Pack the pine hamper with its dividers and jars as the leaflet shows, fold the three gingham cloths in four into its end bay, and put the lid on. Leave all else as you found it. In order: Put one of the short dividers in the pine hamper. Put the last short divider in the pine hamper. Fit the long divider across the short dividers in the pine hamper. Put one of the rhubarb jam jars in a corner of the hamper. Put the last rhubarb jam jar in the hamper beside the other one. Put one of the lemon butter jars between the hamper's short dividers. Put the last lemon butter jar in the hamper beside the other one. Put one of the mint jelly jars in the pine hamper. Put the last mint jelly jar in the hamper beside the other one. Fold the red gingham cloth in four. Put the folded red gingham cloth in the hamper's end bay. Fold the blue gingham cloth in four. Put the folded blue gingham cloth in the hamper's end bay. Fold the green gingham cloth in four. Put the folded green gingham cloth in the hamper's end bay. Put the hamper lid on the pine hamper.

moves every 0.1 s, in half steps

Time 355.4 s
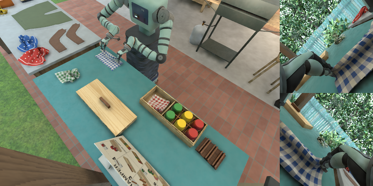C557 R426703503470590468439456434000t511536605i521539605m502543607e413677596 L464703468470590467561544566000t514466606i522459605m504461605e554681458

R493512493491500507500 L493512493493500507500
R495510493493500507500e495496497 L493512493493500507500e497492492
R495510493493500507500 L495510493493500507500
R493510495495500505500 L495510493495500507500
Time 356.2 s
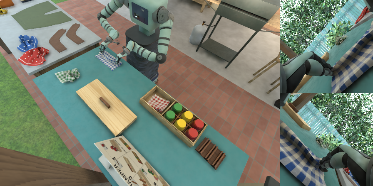C557 R424709500465585461442448437000t511536605i521539605m502543607e413678596 L461709465465585462558552563000t514466606i522459605m504461605e554680457

R502508502 L502508502
R502506502 L502506502
R502504502 L502504502
hold
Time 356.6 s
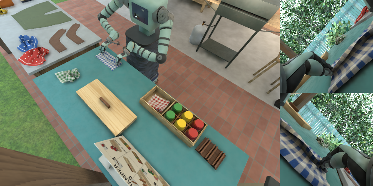C557 R424711501465585461442448437000t511536605i521539605m502543607e414678596 L461711466465585462558552563000t514466606i522459605m504461605e554681457

hold
R500498500 L500498500
hold
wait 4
R500496500 L500496500
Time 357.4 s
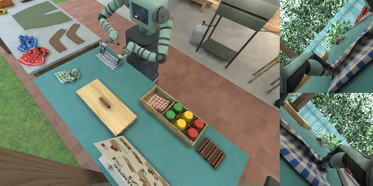C557 R424711500465585461442448437000t511536605i521539605m502543607e414678596 L461711465465585462558552563000t514466606i522459605m504461605e554681457

R497496496 L497496496
R495498495 L493498493
R495498495 L493498491
R495496493 L493496491e491492493
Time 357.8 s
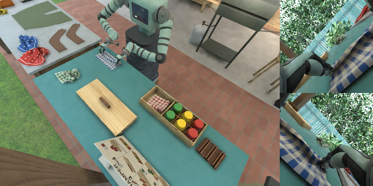C557 R422711499465585461442448437000t511536605i521539605m502543607e414678595 L460711464465585462558552563000t514466606i522459605m504461605e553680457

R495496493 L493496491e489492491
R493496493 L493498491498500500500e491492493
R493496493 L493498491
R493498493 L491496491
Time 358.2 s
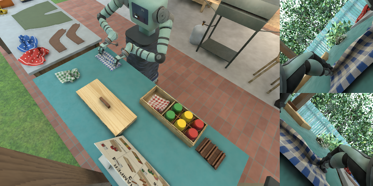C557 R420711497465585461442448437000t511536605i521539605m502543607e413677594 L458711461465585461558552563000t514466606i522459605m504461605e552679455

R493498493 L491496491
R493496493500500502500 L493496491
R495498495e494494489 L493496491
R497498494 L495498493
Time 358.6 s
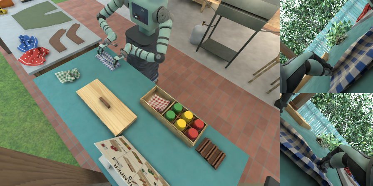C557 R419711495464585462443447437000t511536605i521539605m502543607e412677592 L455711459465585461558552563000t514466606i522459605m504461605e550678455

R497496496 L497498496
R498496498 L498496498
L500496500
hold
hold
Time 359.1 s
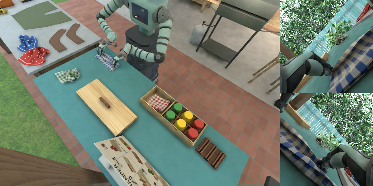C557 R418711495464585461443447437000t511536605i521539605m502543607e412676592 L455711459465585461558552563000t514466606i522459605m504461605e550678455

R502494502502500500500 L502496502
R502492502502500498500 L502494502
R502490502502500498500 L505490503502500500500
R505488503504500497500 L505486505504500497500
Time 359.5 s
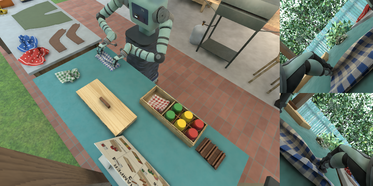C557 R419710495465586463442449436000t511536605i521539605m502543607e412676592 L455710459465586462558552563000t514466606i522459605m504461605e550677454

R505484505503500495500 L507484505503500495500
R505484505503500495500 L507484507503500495500
R507486507504500497500 L507488507504500497500
R509488509504500497500 L509488509504500497500e499494496
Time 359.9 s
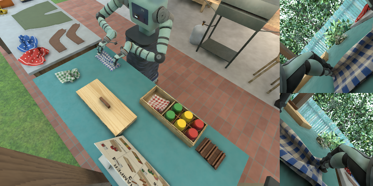C557 R420708496468588465441453435000t511536605i521539605m502543607e411675592 L457708460467588465559548565000t514466606i522459605m504461605e551677454

R512490511503500495500 L512490511504500497500
R512492511503502495500 L512492511504500497500
R512494511 L512494513504500497500
R510496511502500500500 L512496513504500497500
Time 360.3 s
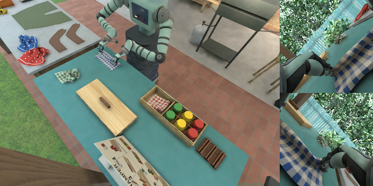C557 R422707499470590467439456434000t511536605i521539605m502543607e412676593 L459707463469589467560545566000t514466606i522459605m504461605e552677454

R510498511502500500500 L510498511502500498500
R510500511502500498500 L510500511
R509502509 L509502509
R507502507e498498500 L507502507
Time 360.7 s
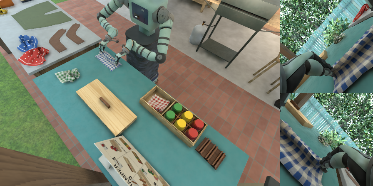C557 R424707501471590468439457434000t511536605i521539605m502543607e412677595 L461707465470590468561544566000t514466606i522459605m504461605e553679455

R507502505 L505502505
R505500503 L505500503
hold
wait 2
R500498502 L500498502
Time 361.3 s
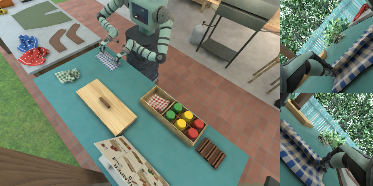C557 R424708501471590468439457434000t511536605i521539605m502543607e412677595 L461708465470590468561544566000t514466606i522459605m504461605e553679456

R500500502 L500500502
R500504500498500502500 L500504500
R500506500 L500506498498500500500
R500506500498500502500 L498506498
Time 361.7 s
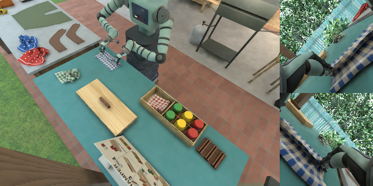C557 R424709501470590468439456434000t511536605i521539605m502543607e413677595 L461709465470590467561545566000t514466606i522459605m504461605e553679456

R500508498 L498506498
R500506498502500500500t502510496i496497498m501497497 L498506498502500500500t500488496i496505498m499500499
R500504500503500495500t502497499i497507501m501506499 L500504500505500495500t499501498i496495500m499491500
R500502502507500493500t502489499i498514501m501511498 L502502502509500493500t499509499i498487501m499488500e493492493
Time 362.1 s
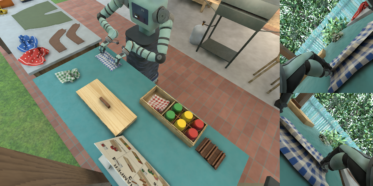C557 R424711501472591469438458433000t509534605i518541605m503546606e413677595 L460711465472591470562541567000t512466605i519455606m503456605e552679456

R503500504511500490500t504488499i499513500m501512499 L502500502511500490500t500512498i498486499m500486500
R502498502513500488500t502489499i499516500m500508500 L502498502513500488500m500490500
R502496502513500488500t500495500i500507500 L502498502513500488500i499496499m500495500
R502498502515500488500e490486487 L502498502513500488500t500502500
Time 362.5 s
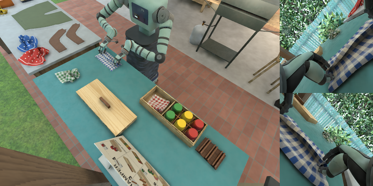C557 R424712501480595478435470430021t513523604i518557606m503556605e412676593 L461712465480596478565530570020t512477604i518444605m503445605e551678455

R502498502514500486500 L502498502514500486500
R502498502514500486500 L500498502514500486500
R502500500514500486500 L500500502514500486500
R500498498514500486500 L500500500514500486500t500499500i500499500
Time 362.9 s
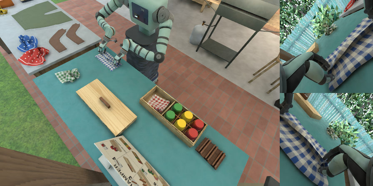C557 R424712501490599489433485427020t513523605i518556606m503556605e410674591 L461712466490599489567515573021t512477604i517444605m503445605e549677455

R500498500515500488500 L500500500515500488500t501494499i500502500m500502500
R500500500513500488500 L500500500515500488500t501490498i500505499m500503499
R500500500511500490500 L500498500511500488500t501489497i500507498m500504498
R500498500509500493500 L502498500507500493500t500504501i500499500m500499500
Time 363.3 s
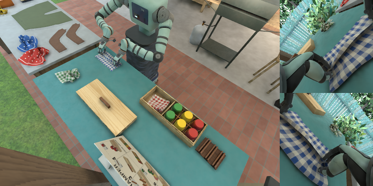C557 R424713502498600498432497427020t513523605i518556606m503556605e409673588 L461713466499600498568502573007t514468602i517449604m503448604e547676454

R500498502505500495500 L502498500505500495500i500496501e495492493
R502496502 Lt499508502
hold
hold
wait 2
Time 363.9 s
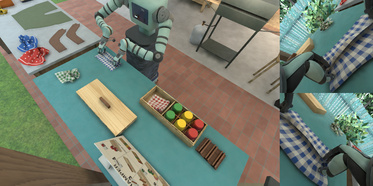C557 R424713502499600500432499427020t513523605i518556606m503556605e409672587 L461713466501600500568499573019t513476604i517445605m503445605e546675453

R500502502
R500504500 L502500502
R502502500
R502502502 L500500500
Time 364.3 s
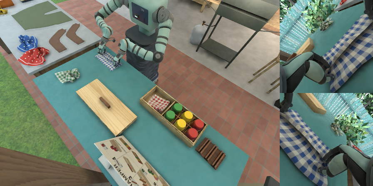C557 R424714501499600500432499427020t512523605i518556606m503555605e409673587 L461714466501600500568500573019t513476604i517445605m503445605e546675453

R502504502 L500500500
R500504500t500497500i500502499m501503500 Lt500503500i500498500m500497500
L500500498
R498504498t501495500i499506500m501506501 L497500496t500505500i500496500m500495500
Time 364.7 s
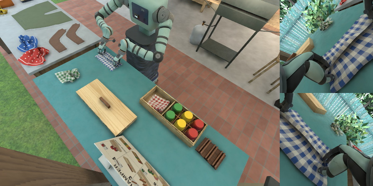C557 R424714501499600500432499427022t512522604i518557605m504556604e409673587 L461714465500600500568500573022t513478604i518443605m503444605e546675453

R497502496t501494500i500504500m500506501 L497500496m500496501
R497502496t501492500i500505500m500509501 L497500496t500506501i500495501m500493501
R497502496t501493500i500504500m500508501 L497502496t500506501
R497502496t501491500i500507500m500510500 L497502496t500508500i500495500m500491500
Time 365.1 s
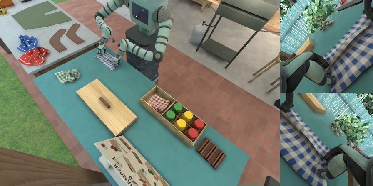C557 R423714501499600500432499427033t513517604i518562605m504562605e409672587 L460714464501600500568500573031t513483605i517439605m503438605e546675453

R497502496t501492500 L497502496t500507500i500495500
R497502496t501491500i500508500m499510500 L497502496t500508500i500494500m501495500
R497502496t500492500i500506501m499507501 L497502496t500508500i500493500m501496501
R497502496t500491500i500508501m499508501 L497502496t500510500i500490500m500495501
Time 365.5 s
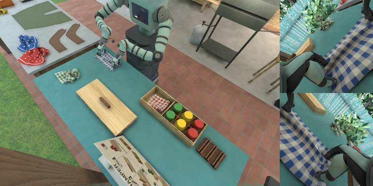C557 R423714500499600500432499427048t513509604i518569605m503571605e409672586 L459714463501600500568499573042t513488604i517435605m504432605e545675453

R497502496t500492500 L497502496t500509499i500491499
R495504497t501493500i500508500m500507500 L497502496t500509499i501491499m500493500
R495504497t500500501 L497502496m500492500
R497504496t500500501i500507499m500506500 L497502496t500507500i500498501m500490500
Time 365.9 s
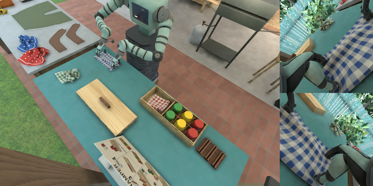C557 R422714499499600499432499427062t513501604i518576606m503576605e409672585 L459714463500600500568500573059t513498604i518424604m504429605e545674453

R497502496t500502500i500504499m500503500 L497502496t500504500i500501501m500491500
R497502496i500503499m500503500 L497500496t501505500i499500501m500489501
R497504496t500502500i500499500m500500501 L497500496i500499500
R495502497t500498500i500500501m500501500 L495502497t500503500i500496500m499491500
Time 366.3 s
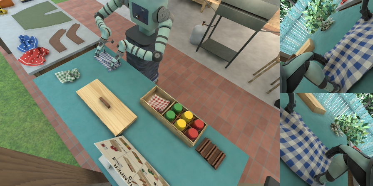C557 R421714498499600500432499427065t513501604i518580605m503578605e409672585 L458714462500600500568500573069t513503604i518423605m504420605e544674453

R495502497m500501501 L495502497t500499501m499493500
R497502496t500495500i500503500m500505500 L497502496t499500501i500495500m499492500
R497502496m501506501 L497500496m500494500
R497502496t500494500i500505500m501508501 L497502494t500503500i500496500m500493499
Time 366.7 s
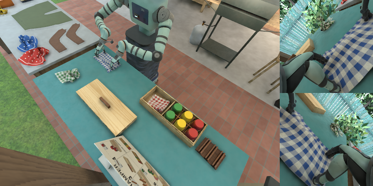C557 R420714497499600500432499427069t513498604i518581605m503578605e409672584 L457714461500600500568500573075t513503605i518418605m503414605e544674453

R497502496t500494500i500505500m501509501 L497502494m500494499
Rt500494499i500502500m500510500 L497500496t500504499
Rm500510500 Lm500499500
R500502500t500495499i500499500m500510500 Lm500505501
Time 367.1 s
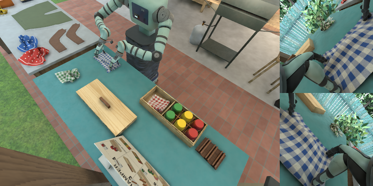C557 R420714496499600499432499427076t513495605i518585605m504583605e409672584 L456714460501600500568500573081t513506604i518417606m503409604e543673453

Lt500496501i500502500m500503501
Rm500508499 Lt500491502i500505501m500505501
Rt500501500i500499500 Lt500490502i500506501
Rt500508502i500496501m500497500 Li500504501
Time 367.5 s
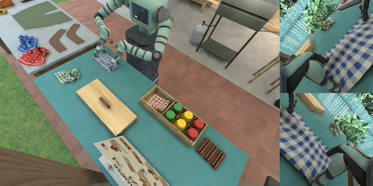C557 R419714496499600499432499427081t513491604i518584605m504590605e409672584 L456714460500600500568500573075t513503605i518419606m503412605e543673453

Rt500513503i500493502m500494501 L502502502t500496500i500501500
Rt500514503i500491502m500493501
Lt500500499i500499500
Rt500508501
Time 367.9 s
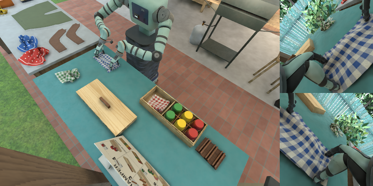C557 R420714496499600500432499427067t512502606i518578607m504584606e409671584 L456714460500600500568500573070t513500605i518420606m503414605e543673453

Rm500498500
Ri500498500
Li500501499m500502500
Rt501501500i500500499 Li500500499
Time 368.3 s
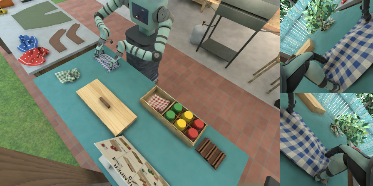C557 R420714496499600500432499427063t512504607i518577607m504583606e409671584 L456714460500600500568500573071t513500605i518420606m503414605e543674453

R500500502t501499499i500501499m499501500 L500498500
R502494502t501497499i500502499 L502492500i500501500
R502488502500500498500t500497499 L502486502m500502500
R502480502t500497499 L502478502t500503500i500497500m500502500
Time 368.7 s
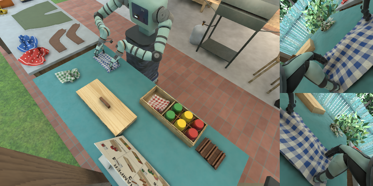C557 R419713496500600500432500427067t513501606i518578606m503584606e409671584 L456712460501600500568500573069t513500605i518421606m503416605e543673452

R502472502502500498500t500492499i500506500m500501500 L502472502t500505500i500495500m501500500
R500466500504500497500t500494499i500504499m500500499 L502466500502500500500t500504500i500497500m500501500
R496460499505500495500 L499460494506500497500t500501500
R492454497507500493500m500499500 L495456491507500493500
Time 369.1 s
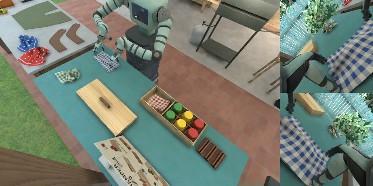C557 R419705496503600503432504427075t513495605i518582605m503583605e407668582 L456705459502600503568497573075t513504605i518417606m503417605e542671451

R489450495509500493500i500501500 L494450487509500491500
R489448495509500493500 L494448487509500491500
R490450497509500491500 L494450489509500493500
R492458497507500493500 L497458492507500493500
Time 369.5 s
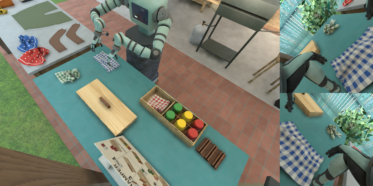C557 R416695495509599510433513427075t513495604i518583605m503583605e404661578 L455695457508599510567487573074t513504605i518417606m503417605e538665448

R496470499505500495500 L499472494503500495500
R498484500 L499484496502500498500
L500492500
hold
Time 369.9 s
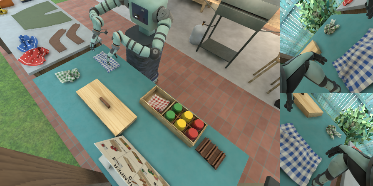C557 R416692495511599511433516427075t513495604i518583605m503583605e402658577 L454692456510599511567485573074t513504605i518417606m503417605e536662447

hold
L502500502t500498500i500501500m500503500
L503506504498500502500t500493500i500507500m500508500
L503512506497500505500t500489500i500511500m500512500
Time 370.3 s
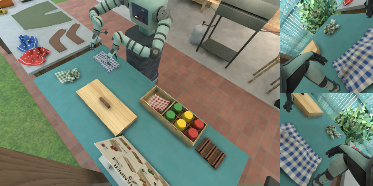C557 R416692495511599511433516427075t513495604i518583605m503583605e402658577 L455693456509599510567486573065t513500605i518422606m503422605e536662447

R502496502 L505516507495500505500t500489500i500510500m500512501
L505522507493500507500t500490499i500510499m500512500
L503526510493500507500t500490500i500510500m500505500
L503528510493500507500t500496500i500505500m500505500
